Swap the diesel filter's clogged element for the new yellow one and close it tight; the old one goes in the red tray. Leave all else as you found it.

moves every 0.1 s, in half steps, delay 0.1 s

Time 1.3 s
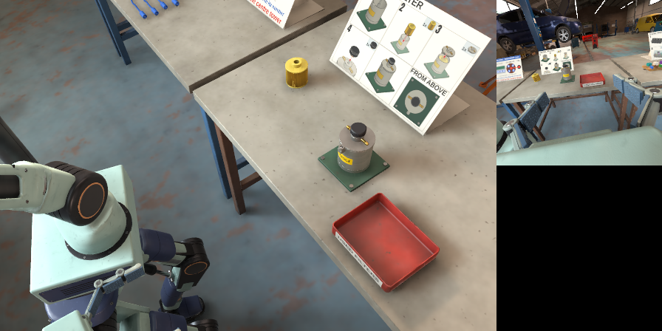C553 R444680313581516556558489419138e380593317

hold
B505501500
B518504500
B532508501
B541511501
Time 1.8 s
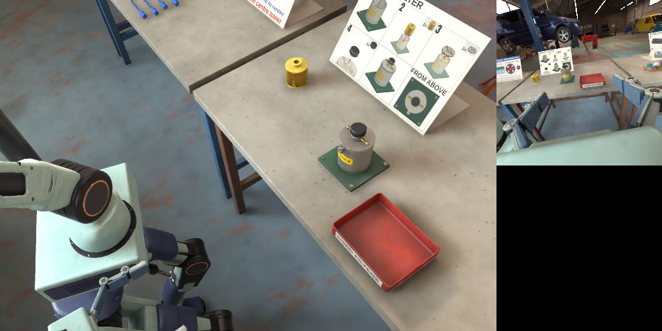C553 R448680316581516556558489419138e382593318

B541511501
B531508500
B514503500
hold
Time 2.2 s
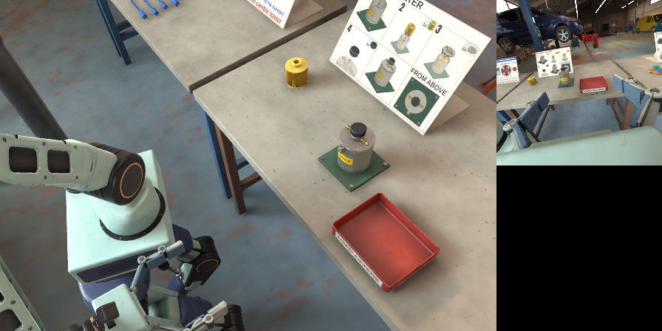C553 R463680324581516556558489419138e397593327

hold
hold
hold
hold
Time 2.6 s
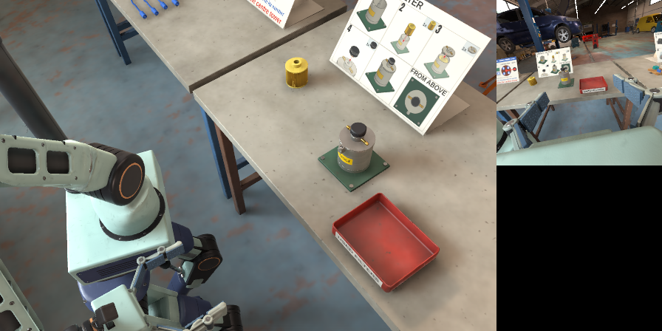C553 R462680324581516556558489419138e397593327

R505502503501494504500
R511502508504490511500
R516504511507484518500
R519504516507478524500
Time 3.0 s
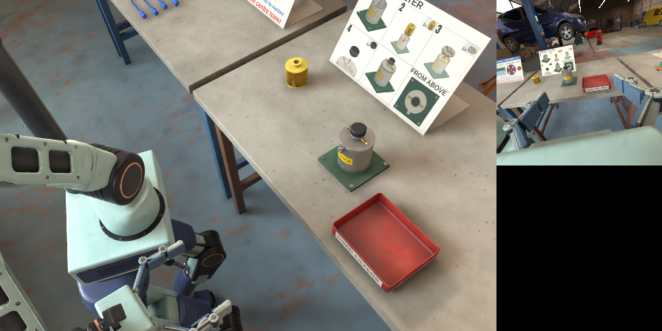C553 R464681325575520563564496424138e401592327

R525506517506476528500
R527506518504476529500
R525506517502476529500
R525504517502478529500
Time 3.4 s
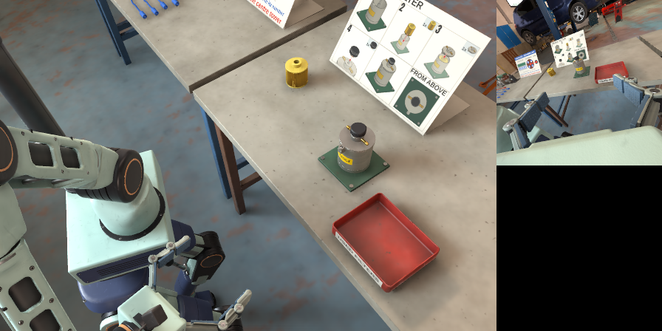C553 R469682329559530575575512435138e407591327

R527506518500478531500
R529506516497478532500
R531506517493480531500
R533506517492480531500
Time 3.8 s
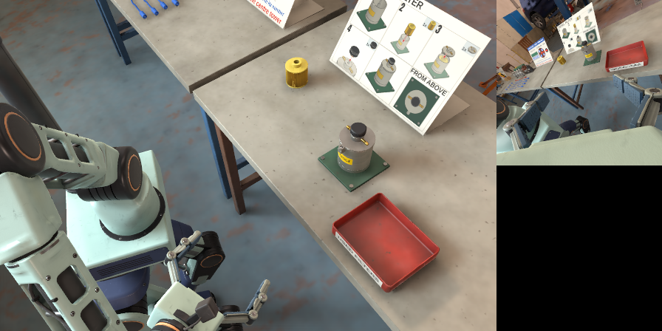C553 R476683333534544583580533450138e419591327

R535506519490482531500
R539508518488482530500
R543506519483482531500e541502509
R545506521482484529500
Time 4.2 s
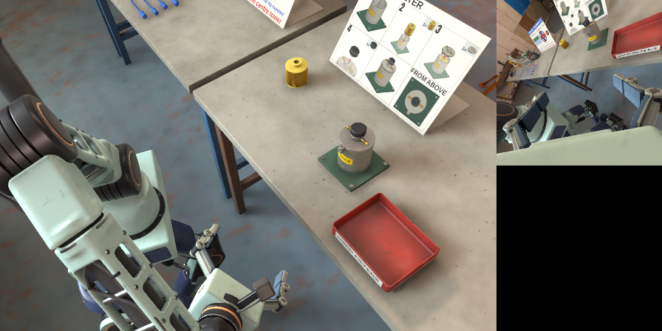C553 R483684336513555583577546457138e426591329

R546506524478486526500
R552508527476486526500
R559508533474488525500
R562508535471490523500
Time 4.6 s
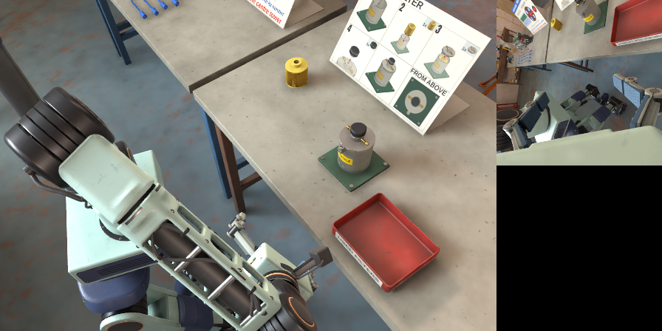C553 R494686342491568573571555457138e436592331

R565508542468490518500
R569508549466490515500
R574508558465492511500e553508538
R578508567464494507500e552508544
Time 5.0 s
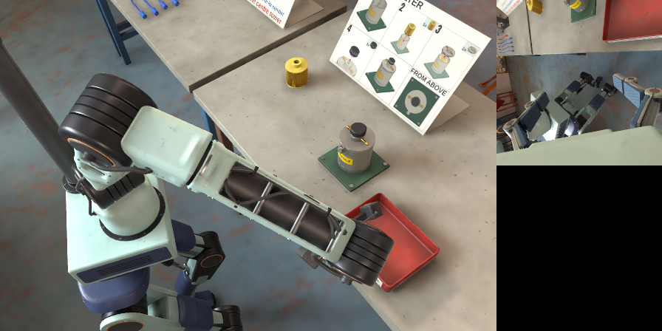C553 R509687352475581554567554449138e449593338

R574508575465496503500e551508549
R573506582465498499500e548508555
R568506588469500493500
R565506591471500490500
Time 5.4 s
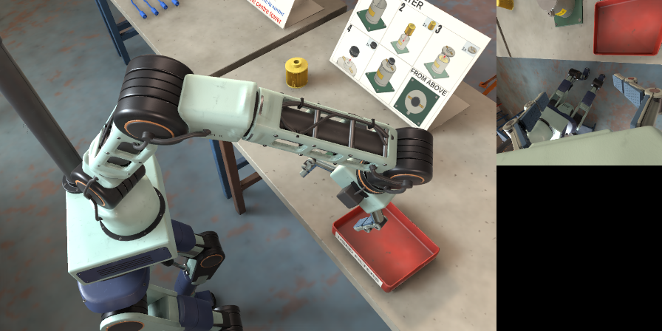C553 R527689371473592528567539437138e463596351

R558506594476500489500
R553508597478500487500
R545506597480502486500
R540504600483502484500
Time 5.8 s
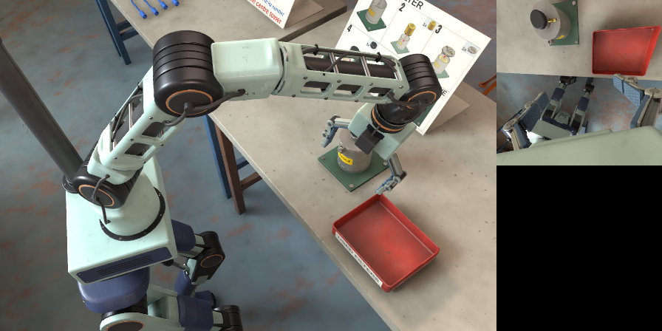C553 R539690392480597511569522431138e471599365

R534506603487502483500e513508554
R529506604490502481500e509508553
R523504605492502482500e505506556
R516504599493502482500e501504553
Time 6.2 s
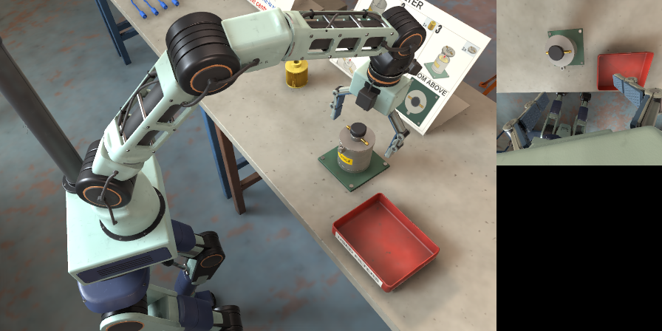C553 R546691412491600503570509429138e473601375

R510504578495502485500e500504541
R506502552498502489500e499502526
R503500525
R501500506
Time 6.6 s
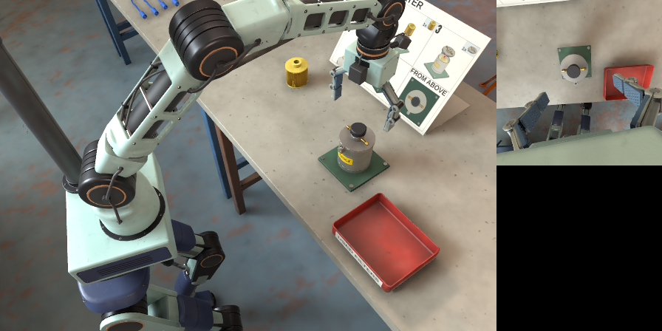C553 R548692427500600500569500428138e474602384

hold
hold
R502510511500502500460
R506524520500504500460
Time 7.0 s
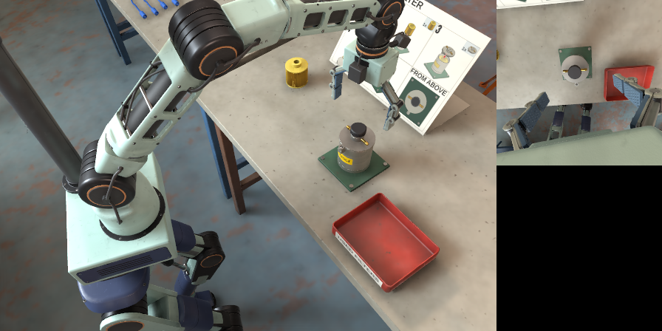C553 R548692427500600500569500427138e474602384

R506548522500506500460e511516527
R505564517500508500460e507516536
R502560511500508500460e503512533
R501550504500504500460e501510525
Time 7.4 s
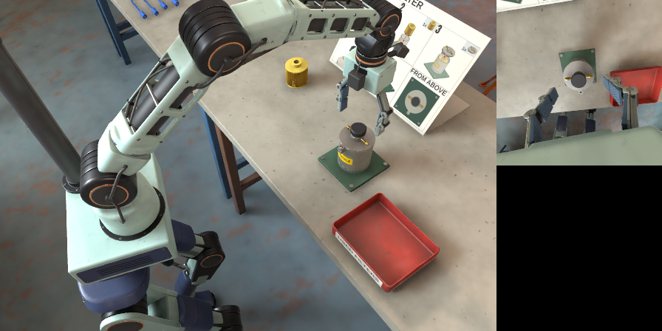C553 R549703432499600500565500424096e476605390

R500538498500502498467e498506520
R500528498e496504518
R500516500e498502512
hold
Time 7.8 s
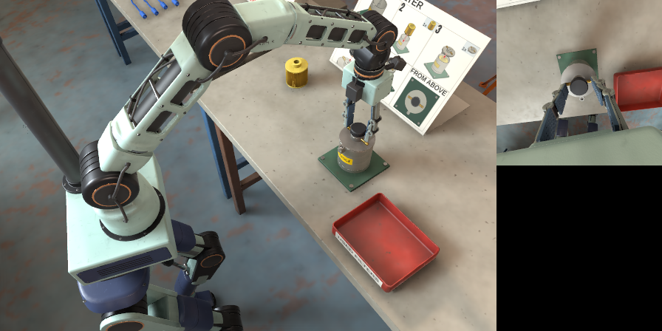C553 R549710432500600500564500423056e477607395

hold
R500498500500500500460
R500500500500500500460
R500500500500500500460
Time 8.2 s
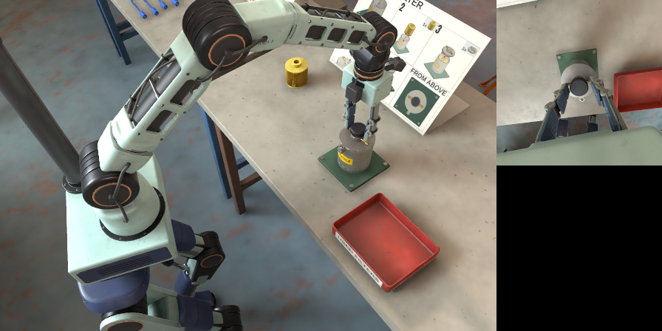C553 R549710432500600500564500423044e476607395

R500500500500500500461
hold
hold
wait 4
R500500500500468500500
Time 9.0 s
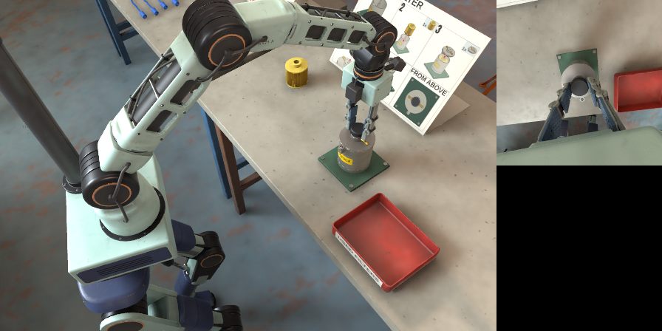C553 R549710432500600500564500423038e476607395

R500500500500434500500
R500500500500410500500
R500500500500396500500
R500500500502390500500e514506470
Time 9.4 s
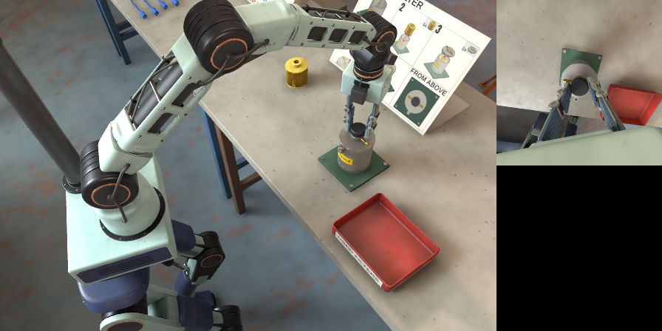C553 R549710432500600500594500465038e478608392

R500498500502388502500
R500498500502390502500
R502498500502390502500
R502498500502390502500e518512471
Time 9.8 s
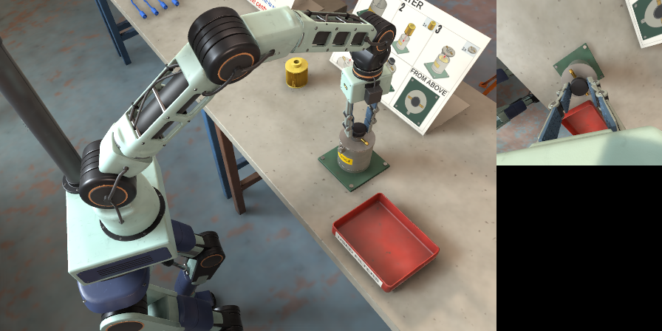C553 R549710432501600500593499537038e480608388

R502498500500388502500
R502498500500388502500
R502498500500390502500
R502498500500390502500e517520475
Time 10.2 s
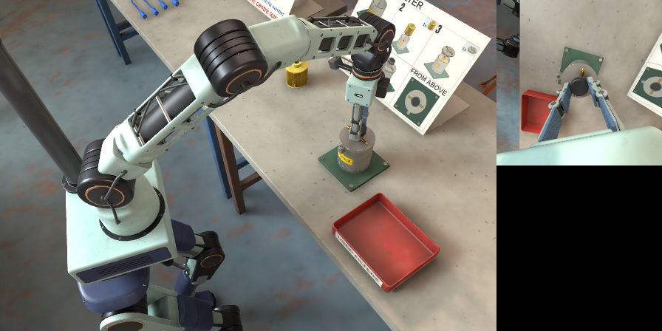C553 R549710432501600500526500597038e483611381

R504498503500388502500
R504496503500388502500
R504496503500390500500
R502496502502388500500e515518477
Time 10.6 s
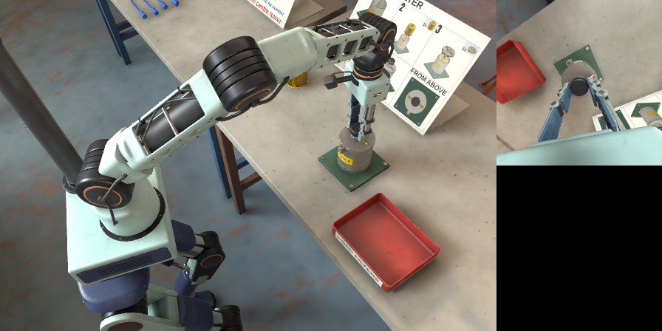C553 R549710432500600500455500589038e486614377

R502496502502390500500
R501496504502390500500
R501496504502390500500e515522479
R501496504502388500500
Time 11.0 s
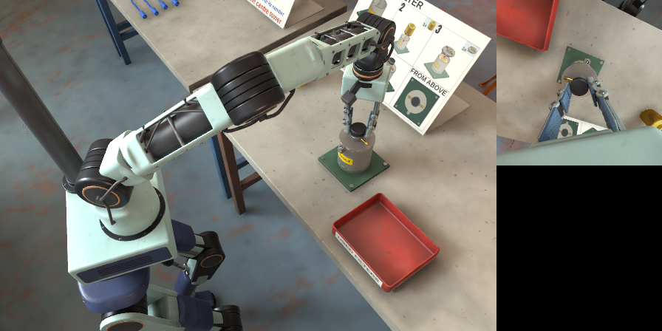C553 R549710431500600499404501527038e488617372

R501494504502390502500
R501494504502390502500e514526480
R501494504502390502500
R501494504502390502500
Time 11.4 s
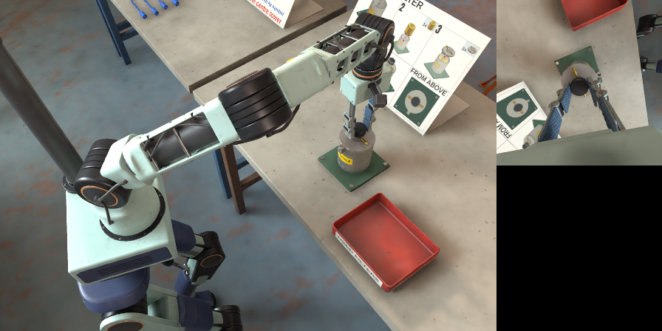C553 R549710431501600499416500446038e491622368

R501494504502390502500
R501494504500388502500e513526488
R501494504500388502500
R499494504500388502500
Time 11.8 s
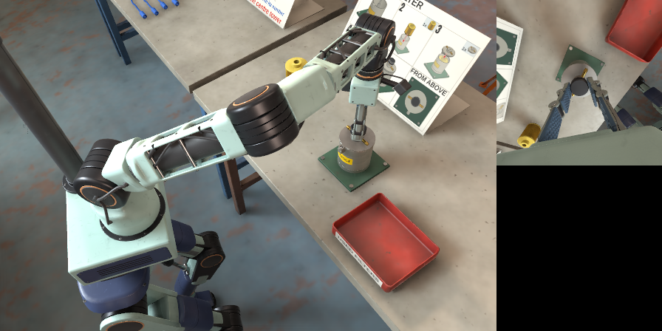C553 R549710431500600500483500401038e493627364

R499494504500392500500e510524492
R499492504500404500500
R499492504500422500500
R501492504502454500500
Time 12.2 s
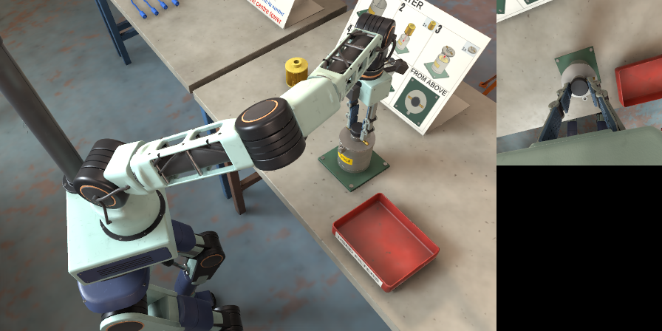C553 R549710432500600500564500423038e496633362

hold
hold
hold
R500492502502502500511
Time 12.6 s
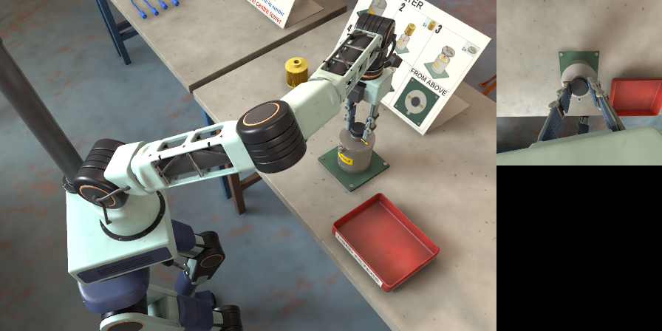C553 R549710432500600500574500432038e496633362

hold
R500496502500500500500
hold
R500502500500518500500
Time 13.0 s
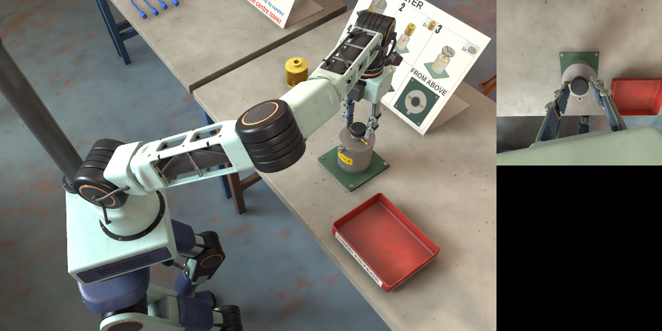C553 R549709432500600500574500432049e496633362

R498500500500550500500
R498500500500578500500e495488503
R500500502500596500500
R500502500500608500500
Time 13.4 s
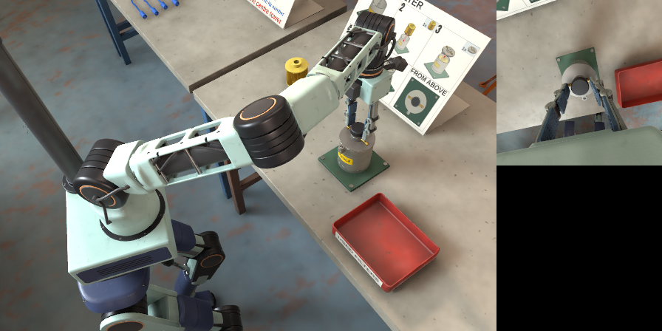C553 R549710432500600500539500408049e495630363

R500500500500610500500e492480511
R500500500500610500500
R500500498500610500500
R500500500500610500500e489478514
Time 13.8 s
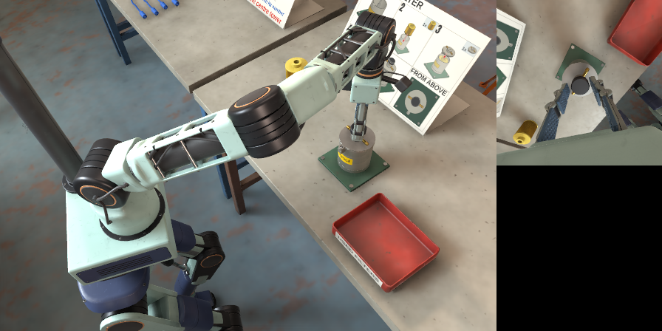C553 R549710432500600500468500405049e493627365

R500500500498610500500
R500502500498612500500
R500500500500610500500e489480514
R500500500500610498500
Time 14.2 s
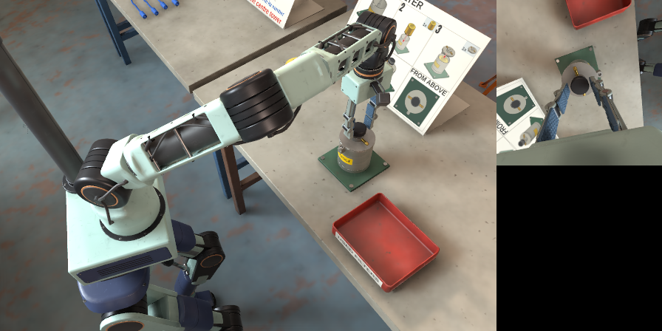C553 R549710432500600500408500460049e491621369

R500500500500610500500
R498500502500610500500e488482518
R500500500500610500500
R500500498498610500500
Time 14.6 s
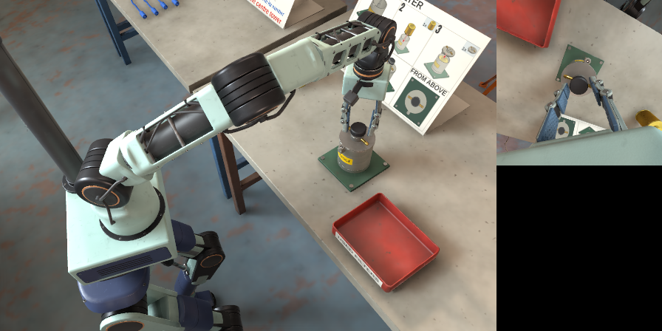C553 R549710432500600500409500541049e488617373

R500500500498610500500e487484522
R500500500500610500500
R500502498500610500500
R500500500498610500500
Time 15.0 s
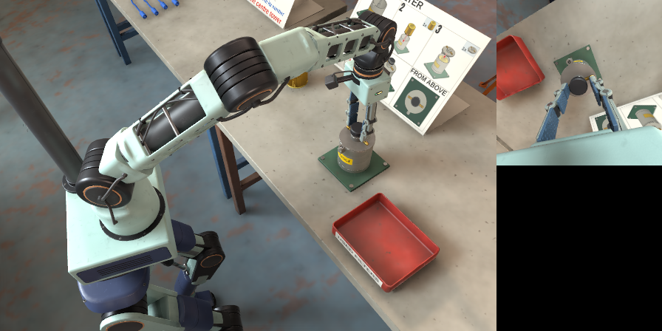C553 R549710432500600500479500598049e485613379

R500500502498610498500e488488520
R500500500500610498500
R498500498500610500500
R500500500500610500500
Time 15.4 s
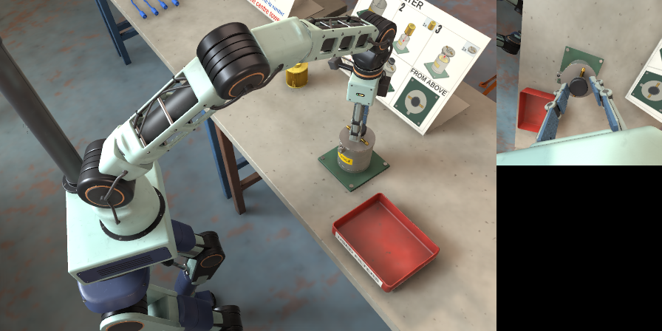C553 R549710432500600500549500587049e483611383

R500500500498610500500
R500500498498612500500
R500502500498612500500e490494520
R500500500500610498500
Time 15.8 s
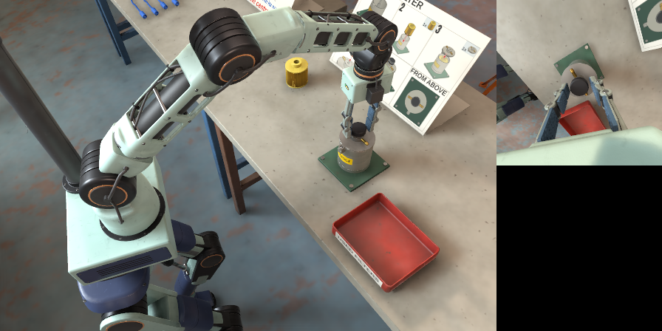C553 R549710432500600500599500511049e479608390

R500500500498608498500
R500500500498602500500
R500502500500588500500
R500500498500562500500
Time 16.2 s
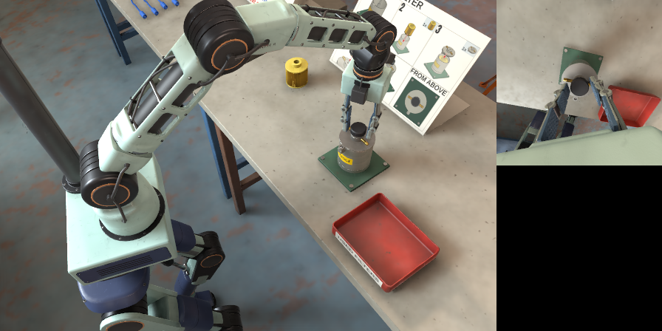C553 R549710432500600500578500437049e477607395

R500500500500528500500
hold
R500500500
R500500500500500500460
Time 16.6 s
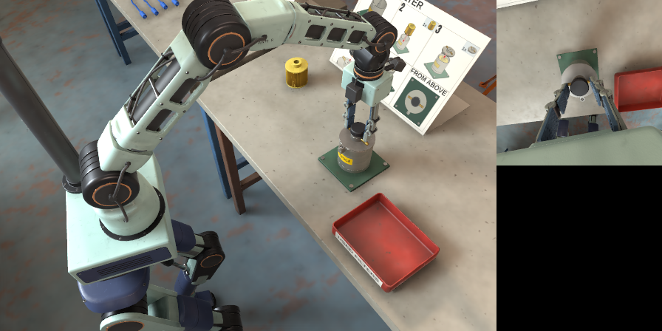C553 R549711432500600501564501423049e476607396

R500500500500500500460
R500500500500500500460
R500500500500498500460
R498500500500498500490
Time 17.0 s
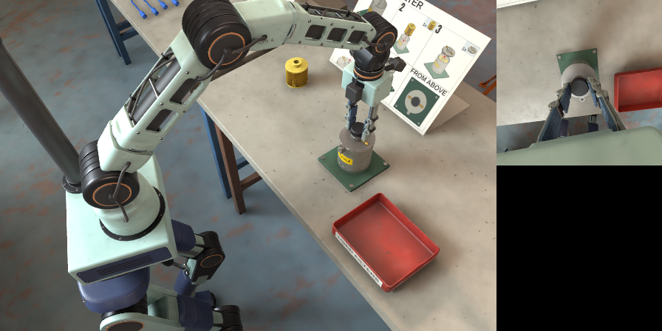C553 R549711432500600500564500423039e476607396

R498500500500500500490
R498500500500484500490
R498500500500452500500
R498500500500422500500
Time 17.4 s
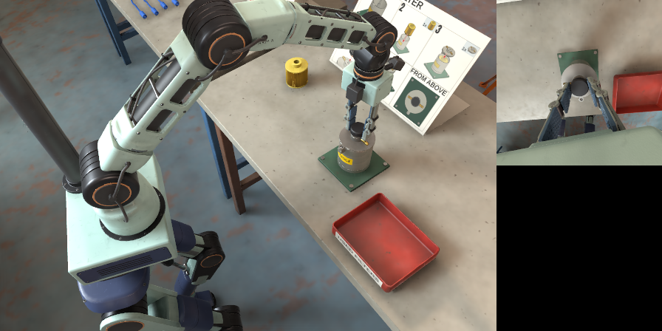C553 R549711432500600500571500430038e476607396

R498498500500402500500
R498498500500394500500
R500498500502390500500
R500498500502388500500e514508470
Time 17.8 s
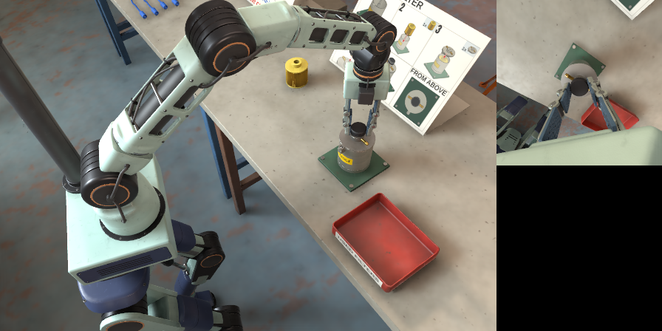C553 R549710432500600500600500496038e478607392

R500498500502390502500
R500498500502390502500
R500498500502388502500
R500498500500390502500e516512471
